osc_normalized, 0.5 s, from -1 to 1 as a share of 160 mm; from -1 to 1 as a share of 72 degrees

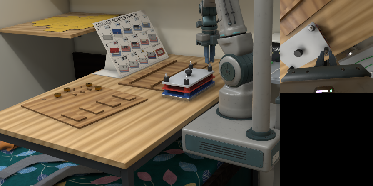R 329 -291 958, 0 1 -100, -44 -90 0, 15. Base. Camera -539 1342 1461, 58 -75 -33, -80 -59 -7

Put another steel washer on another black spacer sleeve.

[0.002, -0.001, -0.057, 0.000, 0.000, 0.000, 1.00, 0.000, 0.000, 0.000]
